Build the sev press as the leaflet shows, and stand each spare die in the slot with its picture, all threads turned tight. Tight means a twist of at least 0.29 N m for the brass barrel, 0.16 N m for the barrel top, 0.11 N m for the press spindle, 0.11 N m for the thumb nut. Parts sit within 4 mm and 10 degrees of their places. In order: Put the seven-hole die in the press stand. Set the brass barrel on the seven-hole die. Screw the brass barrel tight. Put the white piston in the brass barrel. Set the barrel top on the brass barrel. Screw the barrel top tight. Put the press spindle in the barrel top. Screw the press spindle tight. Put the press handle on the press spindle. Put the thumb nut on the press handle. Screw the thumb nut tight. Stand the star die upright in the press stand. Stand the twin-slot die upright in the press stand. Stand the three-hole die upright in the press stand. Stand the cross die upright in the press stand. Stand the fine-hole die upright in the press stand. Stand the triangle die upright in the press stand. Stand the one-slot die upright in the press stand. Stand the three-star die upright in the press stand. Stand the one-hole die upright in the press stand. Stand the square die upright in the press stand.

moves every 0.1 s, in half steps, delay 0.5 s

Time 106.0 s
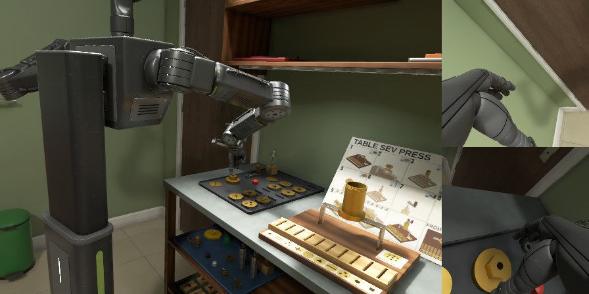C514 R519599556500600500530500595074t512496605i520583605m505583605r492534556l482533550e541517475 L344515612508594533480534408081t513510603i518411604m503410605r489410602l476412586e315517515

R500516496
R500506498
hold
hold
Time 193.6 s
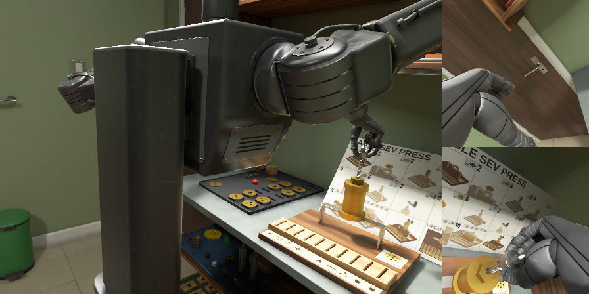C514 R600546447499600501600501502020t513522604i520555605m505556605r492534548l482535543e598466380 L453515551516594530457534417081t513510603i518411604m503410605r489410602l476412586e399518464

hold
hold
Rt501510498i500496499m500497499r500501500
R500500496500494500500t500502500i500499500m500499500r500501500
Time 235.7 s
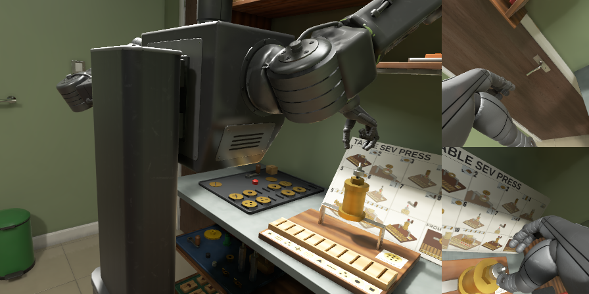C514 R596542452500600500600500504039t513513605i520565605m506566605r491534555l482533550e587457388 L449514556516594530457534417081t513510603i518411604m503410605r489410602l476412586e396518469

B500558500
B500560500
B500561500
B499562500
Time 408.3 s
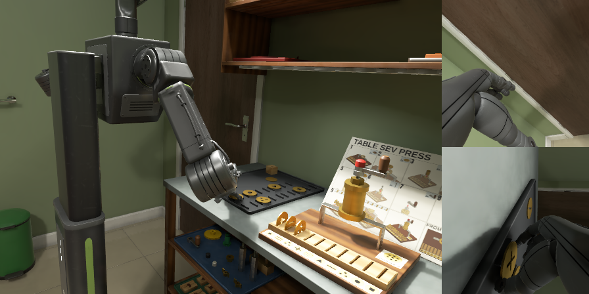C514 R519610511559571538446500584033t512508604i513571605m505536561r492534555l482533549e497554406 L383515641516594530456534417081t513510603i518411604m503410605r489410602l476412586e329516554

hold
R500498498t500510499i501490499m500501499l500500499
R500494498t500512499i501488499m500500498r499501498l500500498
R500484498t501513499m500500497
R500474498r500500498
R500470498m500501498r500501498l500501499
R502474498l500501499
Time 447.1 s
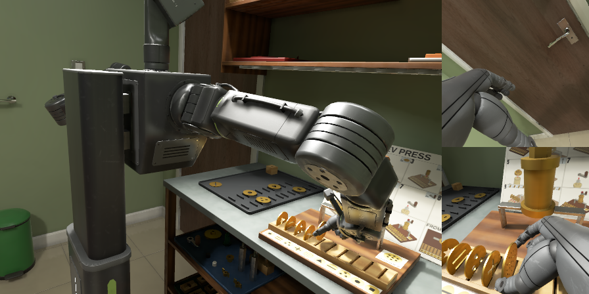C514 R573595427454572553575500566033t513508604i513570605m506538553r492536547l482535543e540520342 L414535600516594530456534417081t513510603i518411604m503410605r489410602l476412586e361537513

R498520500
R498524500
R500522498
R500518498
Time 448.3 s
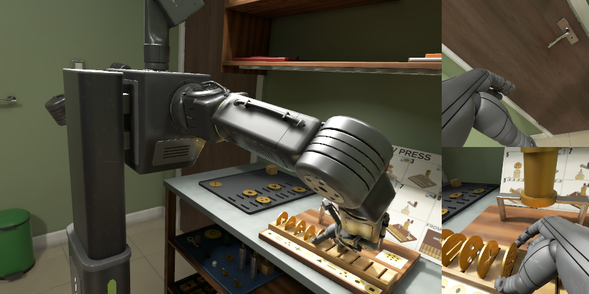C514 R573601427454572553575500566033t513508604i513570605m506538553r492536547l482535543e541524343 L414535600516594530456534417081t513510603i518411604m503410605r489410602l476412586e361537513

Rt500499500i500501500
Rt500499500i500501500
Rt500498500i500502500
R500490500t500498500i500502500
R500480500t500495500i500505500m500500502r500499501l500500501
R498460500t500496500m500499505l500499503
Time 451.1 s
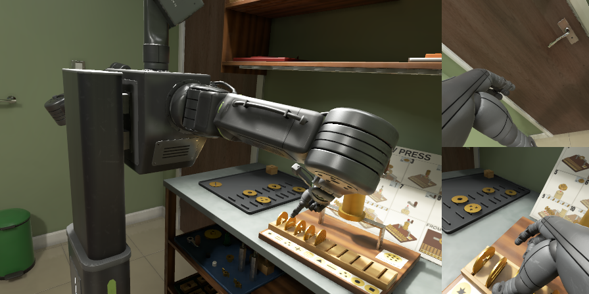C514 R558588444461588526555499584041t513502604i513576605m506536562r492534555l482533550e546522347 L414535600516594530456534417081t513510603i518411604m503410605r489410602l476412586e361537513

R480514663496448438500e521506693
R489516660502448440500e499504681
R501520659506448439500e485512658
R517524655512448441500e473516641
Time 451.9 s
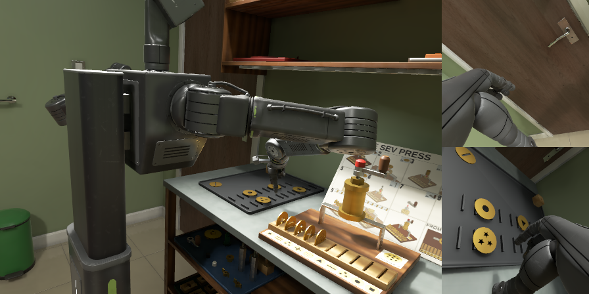C514 R551592499520598503496498600041t513502604i513576605m506536562r492534555l482533550e571525408 L414536601516594530456534417081t513510603i518411604m503410605r489410602l476412586e360537513

R529518576513470467500
R523512546510482479500
R514506521505490487500
R511502505
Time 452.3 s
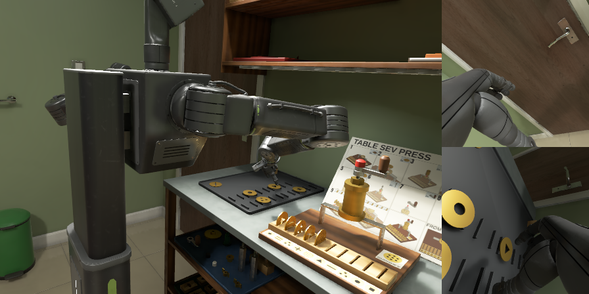C514 R555596526547586520466497594041t513502604i513576605m506536562r492534555l482533550e566527431 L414536601516594530456534417081t513510603i518411604m503410605r489410602l476412586e360537513

hold
hold
hold
hold
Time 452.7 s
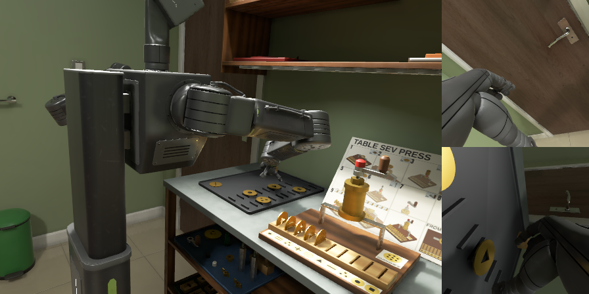C514 R560599542558573537448499585041t513502604i513576605m506536562r492534555l482533550e560532441 L414536601516594530456534417081t513510603i518411604m503410605r489410602l476412586e360537513

hold
hold
R502498496
hold
hold
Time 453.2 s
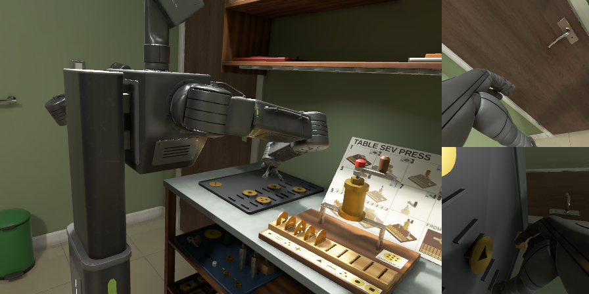C514 R561599543559571538446499584041t513502604i513576605m506536562r492534555l482533550e560533442 L414536601516594530456534417081t513510603i518411604m503410605r489410602l476412586e360537513

hold
R500506496
R498514496
R498528496
R498538496
R498544496
R498542498502500500500
R498532498
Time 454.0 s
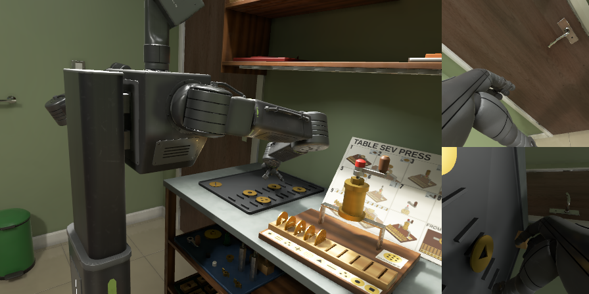C514 R562600543559571538446499584041t513502604i513576605m506536562r492534555l482533550e560533441 L414536601516594530456534417081t513510603i518411604m503410605r489410602l476412586e360537513

R500522496
hold
hold
hold
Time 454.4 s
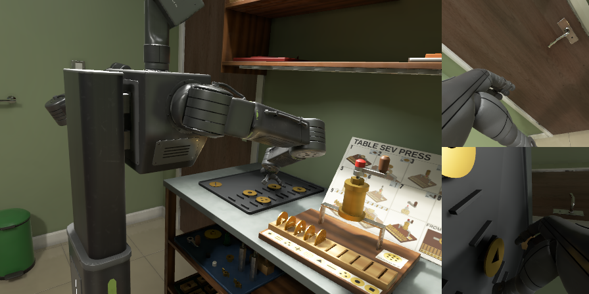C514 R561605542559571538446500584041t513502604i513576605m506536562r492534555l482533550e559538442 L414536601516594530456534417081t513510603i518411604m503410605r489410602l476412586e360537513

R500498498
hold
hold
hold
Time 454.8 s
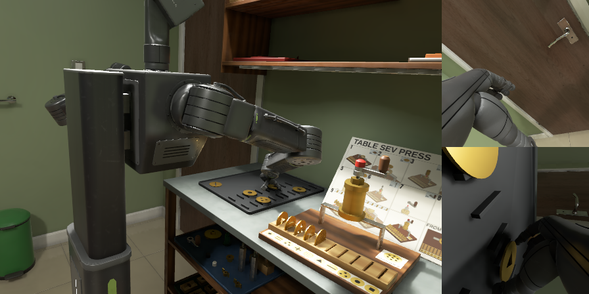C514 R561610542559571539446499584041t513502604i513576605m506536562r492534555l482533550e557542441 L414536601516594530456534417081t513510603i518411604m503410605r489410602l476412586e360537513

hold
R498498498
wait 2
Rt500505500i500495500
hold
Ri500495500
Rt500504500i500495500
Ri500495500
Rt500501500i500498500
Rt500504500i500495500m500500498r500500498l500500498
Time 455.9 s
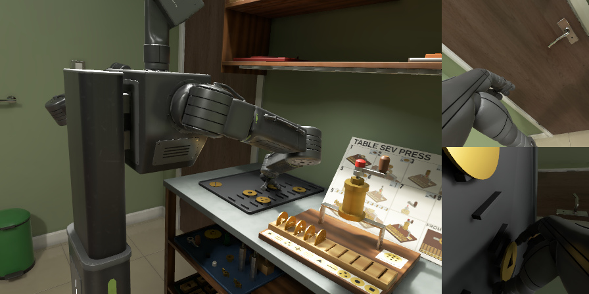C514 R561610543559571539446499584038t513505604i513574605m506536562r492534555l482533550e557543441 L414536601516594530456534417081t513510603i518411604m503410605r489410602l476412586e360537513

Rm500500497
Rt500506500i500494500r500500497
Rm500500497l501500498
Rr500500498
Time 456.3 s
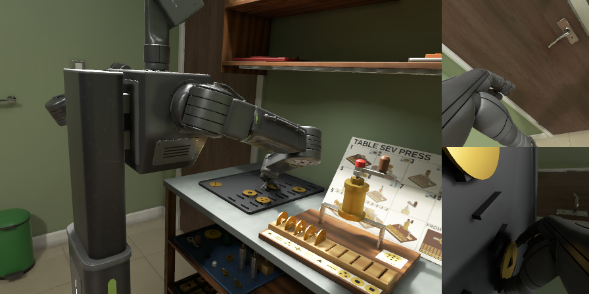C514 R561610543559571539446499584034t513507604i513571605m506536562r492534555l482533550e557543441 L414536601516594530456534417081t513510603i518411604m503410605r489410602l476412586e360537513

Rr500501498
Rm500500499l500501499
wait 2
R500496498t501511499i501491499m500501499r499500499l500500499
R500492496t501513499i501489499m500500498r499500498l500500498
R500482496i501488499m500500498
R500474496m500500498r500501498l500501498
R498470498m500501498
R498472498r500501498
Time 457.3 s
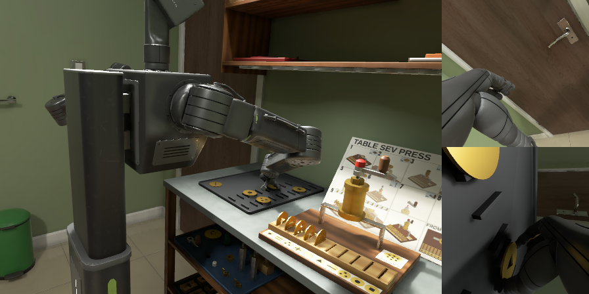C514 R561610543559571539446499584033t513507604i512570605m506537557r492535551l482534546e557543441 L414536601516594530456534417081t513510603i518411604m503410605r489410602l476412586e360537513

R500480498
hold
hold
hold
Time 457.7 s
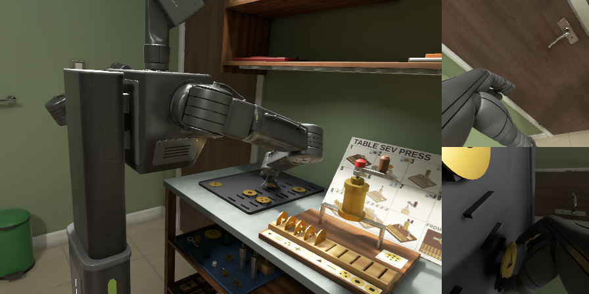C514 R561607542559571539446499584032t513508604i513569605m506537554r491535548l482534544e558541441 L414536601516594530456534417081t513510603i518411604m503410605r489410602l476412586e360537513

R496494484498504504500
R491490467497510510500e515482485
R484480437492520521500e527470465
R477472410489528529500
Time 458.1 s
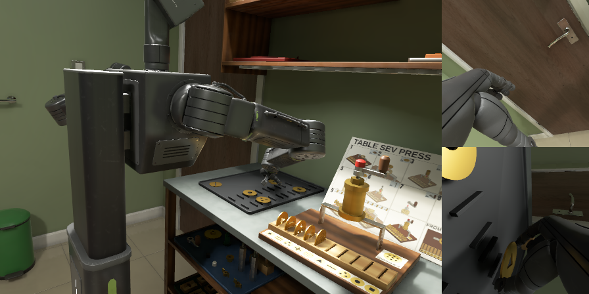C514 R561605542559571539446499584033t513508604i513569605m506538553r491536547l482535543e559538441 L414536601516594530456534417081t513510603i518411604m503410605r489410602l476412586e360537513

R469464382486536540500
R464460361483542548500
R469456348483546552500e538460394
R477456344483548554500
R491456340487550555500
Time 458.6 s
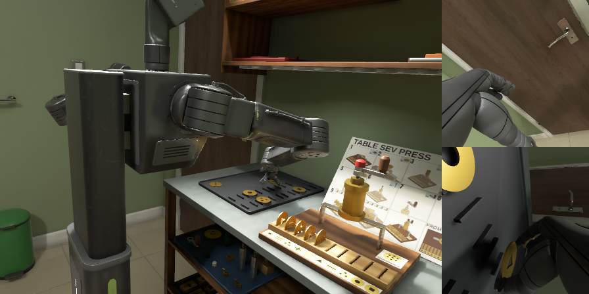C514 R560603538558574534451498587033t513508604i513569605m506538553r491536547l482535543e561536438 L414536601516594530456534417081t513510603i518411604m503410605r489410602l476412586e360537513

R503456339491550557500
R514456336498550559500
R522456335502550558500e478466313
R526456333506550558500
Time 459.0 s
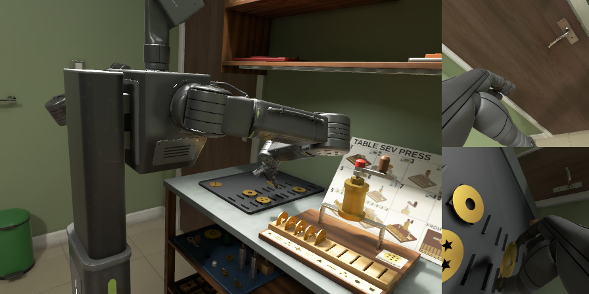C514 R554598517543589516472496596033t513508604i513569605m506538553r491536547l482535543e568530423 L414536600516594530456534417081t513510603i518411604m503410605r489410602l476412586e360537513

R526456335509548555500
R526458333513548555500
R528460335517550555500
R535468338521550554500
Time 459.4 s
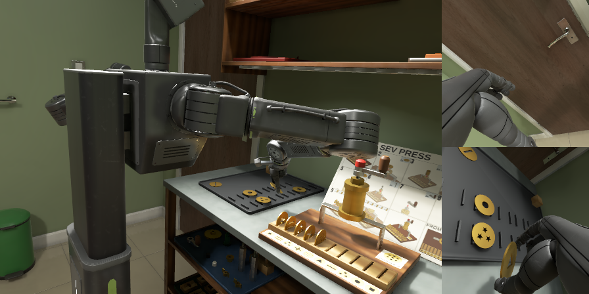C514 R553591490516599503501496600033t513508604i513569605m506538553r491536547l482535543e571525398 L414536601516594530456534417081t513510603i518411604m503410605r489410602l476412586e360537513

R545478343525550552500
R564496353529550549500e376506403
R581514366531548545500e405512435
R586536387530544537500t499512499m500500499e442518465
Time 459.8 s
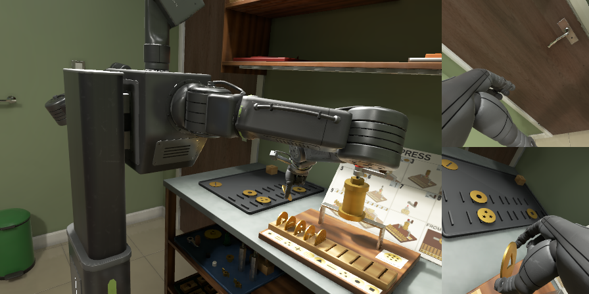C514 R557584463485599508530497595033t513508604i513569605m506538553r491536547l482535543e561521365 L414535600516594530456534417081t513510603i518411604m503410605r489410602l476412586e360537513

R580554412525536530500e477522488
R559566440518526520500e502522504
R537566464511516513500e519514512
R518556482e521508514
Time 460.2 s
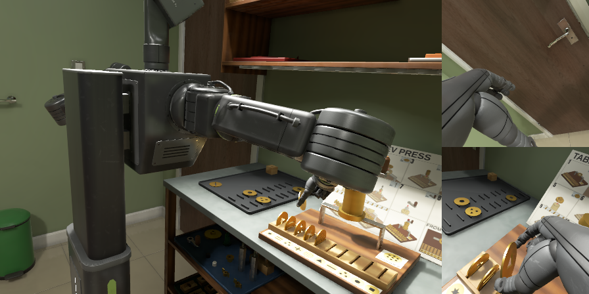C514 R563580438461588528556498583033t513508604i513569605m506538553r491536547l482535543e539521341 L414535600516594530456534417081t513510603i518411604m503410605r489410602l476412586e361537513

R507540491500504502500t502512499
R502524496
hold
hold
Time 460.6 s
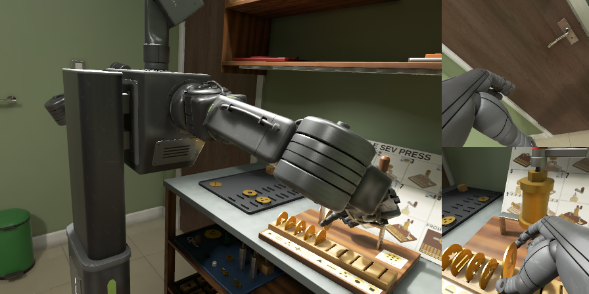C514 R576587423454574550573499569033t511508604i513569605m506538552r491536547l482535543e532524337 L414535600516594530456534417081t513510603i518411604m503410605r489410602l476412586e361537513

hold
hold
hold
hold
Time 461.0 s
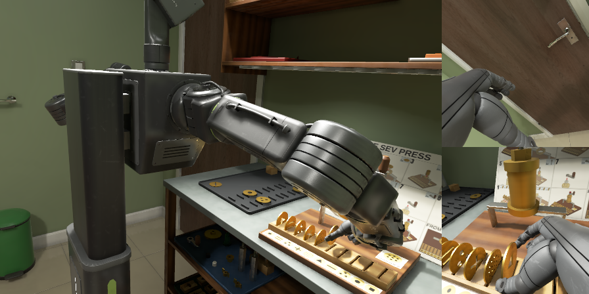C514 R578595420454571553575500566033t512508604i513569605m506538552r491536547l482535543e536525339 L414535600516594530456534417081t513510603i518411604m503410605r489410602l476412586e361537513

R498498504
hold
hold
R500500500
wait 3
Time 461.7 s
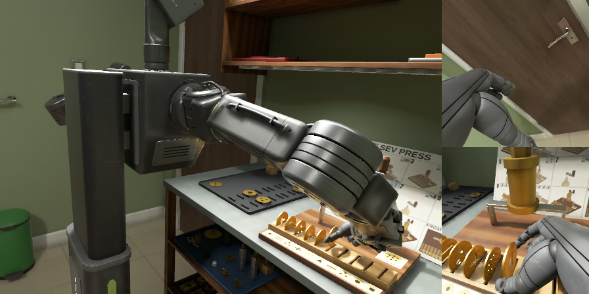C514 R578595420454571553575500566033t512508604i513569605m506538552r491536547l482535543e536525339 L414535600516594530456534417081t513510603i518411604m503410605r489410602l476412586e361537513

R500502500
R500506500502500500500
R500512500
R500516500502500502500
R500520500
R500522498
R500518498
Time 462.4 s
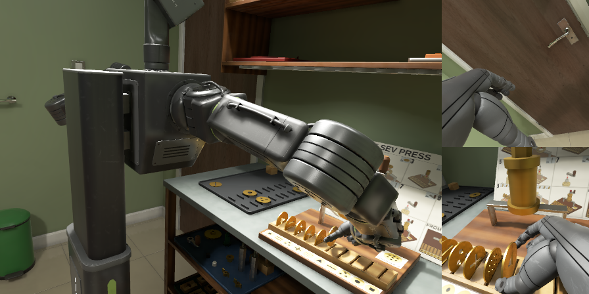C514 R578595421454571553575500566033t512508604i513569605m506538552r491536547l482535543e536525340 L414535600516594530456534417081t513510603i518411604m503410605r489410602l476412586e361537513

hold
hold
hold
hold
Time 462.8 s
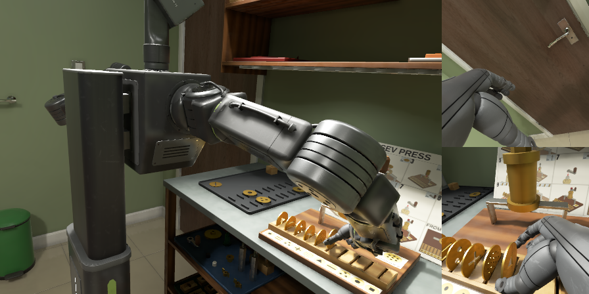C514 R578598421453570554575500566033t512508604i513569605m506538552r491536547l482535543e538525341 L414535600516594530456534417081t513510603i518411604m503410605r489410602l476412586e361537513

hold
R498494500t503512499
R498490498
R498480500
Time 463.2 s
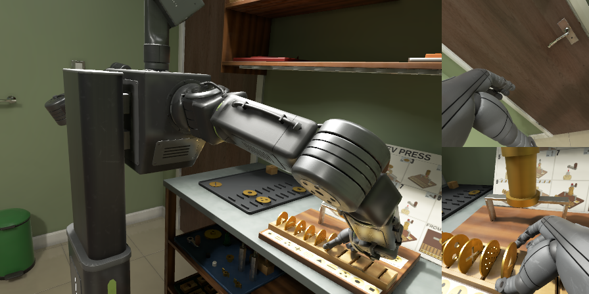C514 R578600421453570554575500566033t512508604i513569605m506538552r491536547l482535543e539525342 L414535600516594530456534417081t513510603i518411604m503410605r489410602l476412586e361537513

R500474500t500512499
R500474500
R500480498
R500488498
hold
R500496500
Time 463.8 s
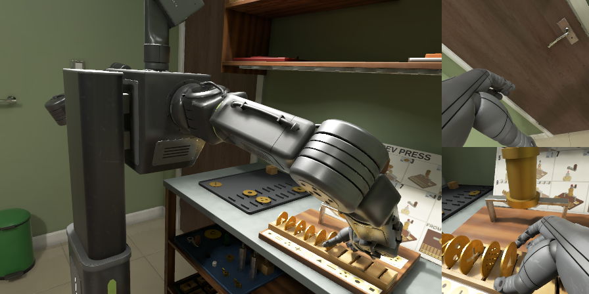C514 R578599421453570554575500566033t514508604i513569605m506538552r491536547l482535543e538525341 L414535600516594530456534417081t513510603i518411604m503410605r489410602l476412586e361537513

hold
hold
hold
R498502500498500498500
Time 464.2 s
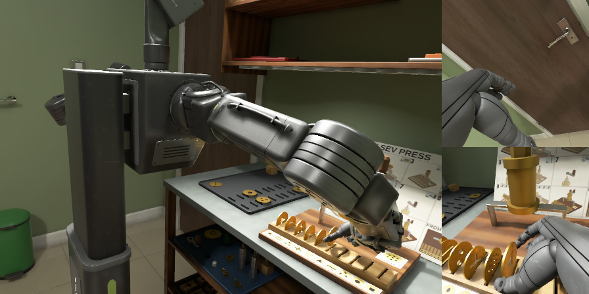C514 R578595421453570553575500566033t513508604i513569605m506538552r491536547l482535543e536525340 L414535600516594530456534417081t513510603i518411604m503410605r489410602l476412586e361537513

R498506500
R500512500
R500516500498500498500
R500522500
R500524500
R500522498t499512499
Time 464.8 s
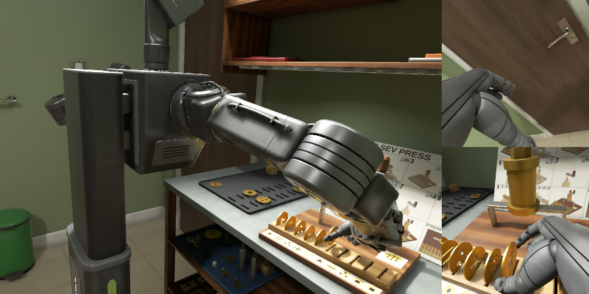C514 R578595421454571553575500566033t513508604i513569605m506538552r491536547l482535543e536525339 L414535600516594530456534417081t513510603i518411604m503410605r489410602l476412586e361537513

R500518498
hold
hold
hold
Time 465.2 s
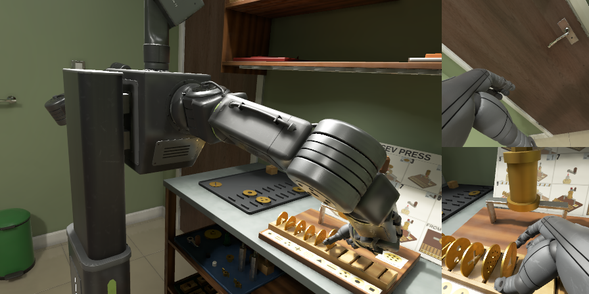C514 R578598421454572552575500566033t513508604i513569605m506538552r491536547l482535543e537525340 L414535600516594530456534417081t513510603i518411604m503410605r489410602l476412586e361537513

hold
hold
hold
hold
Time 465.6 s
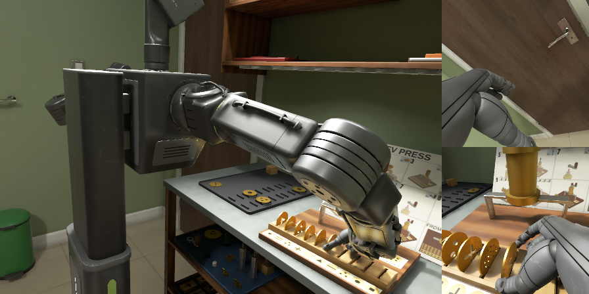C514 R578601421454572552575500566033t512508604i513570605m506538552r491536547l482535543e539525342 L414535600516594530456534417081t513510603i518411604m503410605r489410602l476412586e361537513

R500500498
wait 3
R498500500t501506500i501494500
Rt499500500i500499500
Rt500499500i500501500
R500498500t500499500i500502500
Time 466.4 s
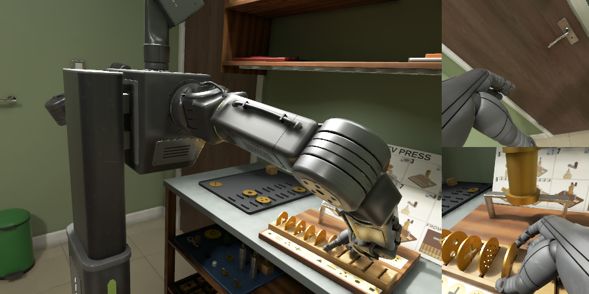C514 R578601421454572552575500566033t512508604i513570605m506538552r491536547l482535543e539525342 L414535600516594530456534417081t513510603i518411604m503410605r489410602l476412586e361537513

R500490500t500498500i500502500
R500478500t500497500i500503500
R500458500t501495500i500505500m500499504r500500502l500500501
R500442498t501497500i500504500m500499505r500499503l500498504
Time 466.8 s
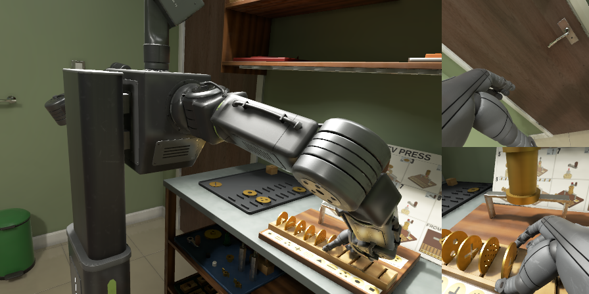C514 R578601421454572552575500566034t512507604i513570605m506538552r491536547l482535543e539525342 L414535600516594530456534417081t513510603i518411604m503410605r489410602l476412586e361537513

R500442498m500500506r500498506l500499503
R500452498m500500505
Rm500500505r500500503l501500501
R500486500r500500502l501500501
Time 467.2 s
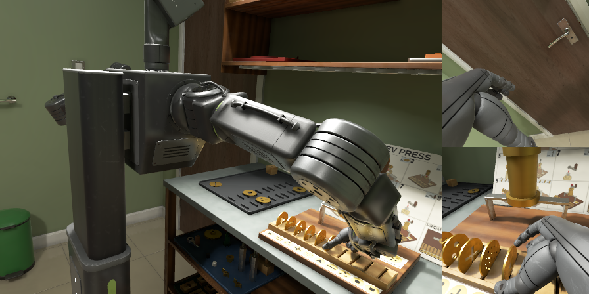C514 R578599421454572552575500566038t511504604i513574605m506538552r491536547l482535543e539525341 L414535600516594530456534417081t513510603i518411604m503410605r489410602l476412586e361537513

Rr500500502l500500501
Rl500500501
Rl500500501
Rr500500501l500500501
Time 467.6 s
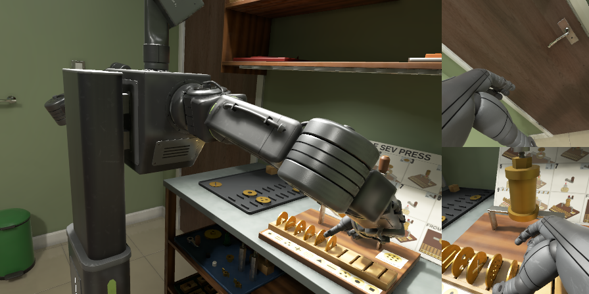C514 R578590421454572552575500566042t512502604i513577605m506537560r491534553l481534546e534524338 L414535600516594530456534417081t513510603i518411604m503410605r489410602l476412586e361537513

Ri500501500l500500501
Rt500497500i500504500
Rt500493500i500508499
Rt500489499i500510498l501500501
Rt500491499i500508499
hold
Rl500499501
hold
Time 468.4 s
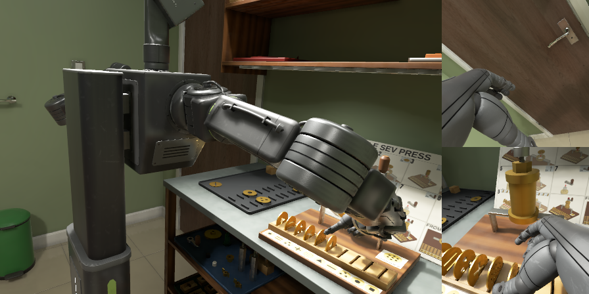C514 R578589421454572552575500566043t512501604i513578605m506537562r492534556l482533549e533524338 L414535600516594530456534417081t513510603i518411604m503410605r489410602l476412586e361537513

hold
R491498511500498498500t500505501i500491499
R482496526498496496500t500509500i500484492
R467494553493494495500t500511495i500489493
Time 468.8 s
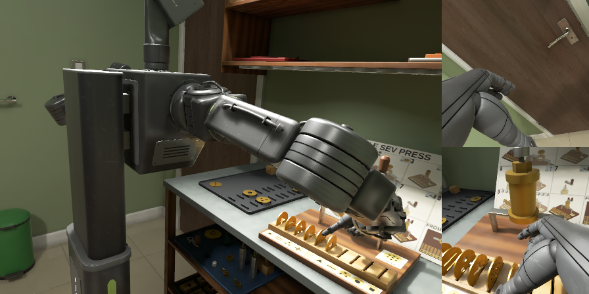C514 R578589421454572552575500566060t512490603i513589604m506537562r492534556l482533550e533524338 L414535600516594530456534417081t513510603i518411604m503410605r489410602l476412586e361537513

R453490579489490491500t500511491i500496494
R436488605487486489500t500504494i500499497
R423488622485484485500t500503496i500499500
R416490633484484483500t500503500i500495499m500500499r500500499l500500499
R415492637486484483500t500501498i500500499m499500500r500500499l501500500
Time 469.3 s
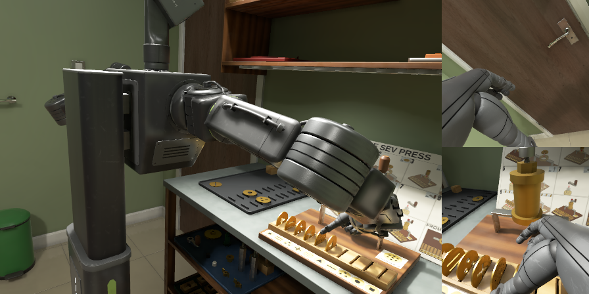C514 R576589423454573551575500567046t513497604i513575600m506537562r492534556l482532550e534524338 L414535600516594530456534417081t513510603i518411604m503410605r489410602l476412586e361537513

R415498637486484481500r500499500
R417504639486484481500m500500501r500500501e600516625
R417508639486484479500
R417510641488484479500
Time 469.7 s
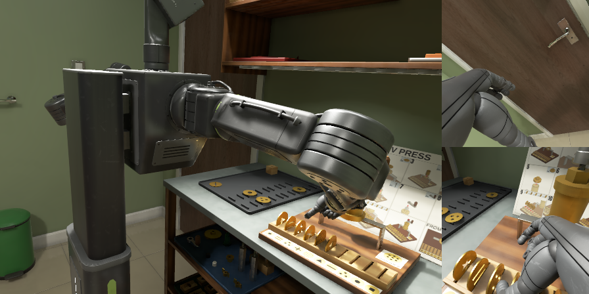C514 R566588440456580541569502572037t513505597i513573597m506537562r492534556l482532550e541522342 L414535600516594530456534417081t513510603i518411604m503410605r489410602l476412586e360537513

R413510639488484481500
R413510639488484481500e551532694
R411510637488484479500e532526702
R411512637488484479500e510518706
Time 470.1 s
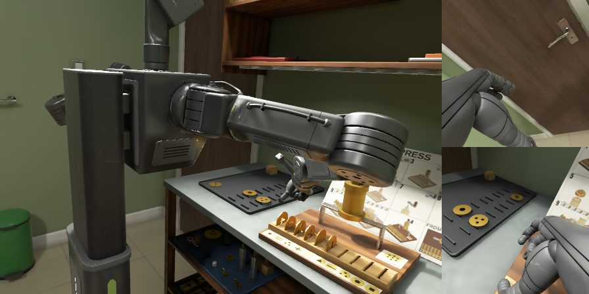C514 R552589462460587528561502579036t513506595i513573595m505537562r492533556l483532550e556523358 L414535600516594530456534417081t513510603i518411604m503410605r489410602l476412586e361537513

R411512637488484479500e486516704
R411514637488482479500e465514696
R411518635490482477500e446508688
R412522633490482477500e427508678
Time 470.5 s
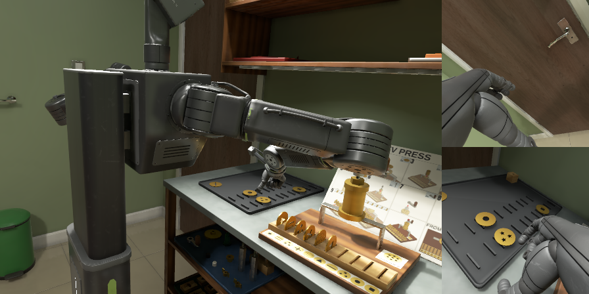C514 R538591485468593518553502585037t513505595i513573595m505537563r492534556l483532550e569529387 L414535600516594530456534417081t513510603i518411604m503410605r489410602l476412586e361537513

R414528633490482477500e410506667
R416534631490484477500
R421534620492484479500e391538621
R430532605494486482500e394562589
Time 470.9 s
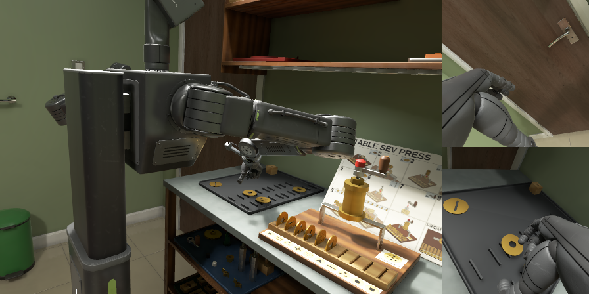C514 R523593508478597508545503589037t513505595i513573595m505537563r492534556l483532550e568532421 L414536601516594530456534417081t513510603i518411604m503410605r489410602l476412586e360537513

R447524579497488486500e411566557
R465518554497492490500e431556535
R485512528e458536518
hold
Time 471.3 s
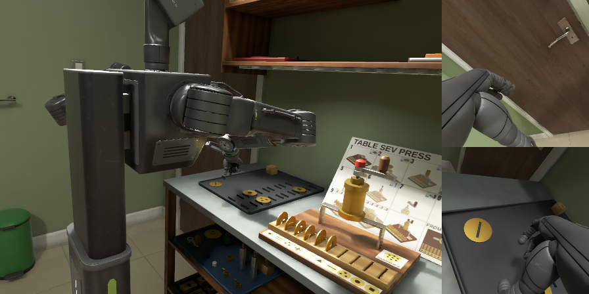C514 R509599531490600500536504593037t513505595i513573595m505537563r492534556l483532550e555533449 L414536601516594530456534417081t513510603i518411604m503410605r489410602l476412586e360537513

R502502502
hold
hold
hold
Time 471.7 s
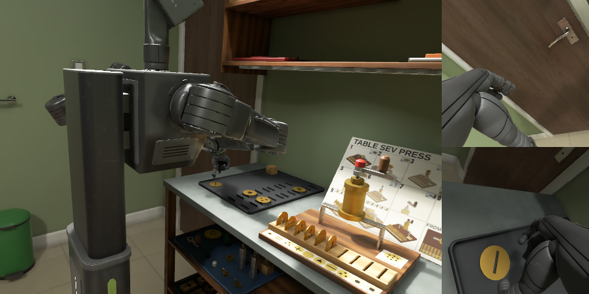C514 R500602544498600496530504595037t513505595i513573595m505537563r492534556l483532550e539542462 L414536601516594530456534417081t513510603i518411604m503410605r489410602l476412586e360537513

hold
hold
R501498494
hold
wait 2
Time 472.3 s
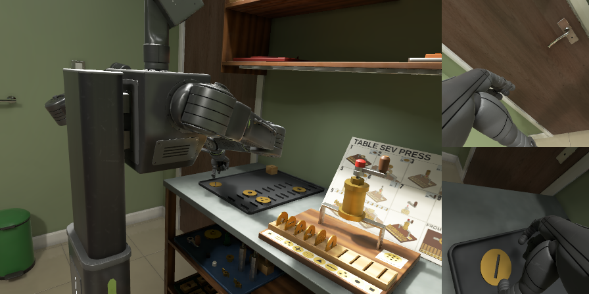C514 R500603545499600496530504595037t513505595i513573595m505537563r492534556l483532550e537545462 L414536601516594530456534417081t513510603i518411604m503410605r489410602l476412586e360537513

hold
R500506498
R500516498e490522497
R498532498e483540492
R498544498e479552488
R498546496e477550488
R500542496e479542490
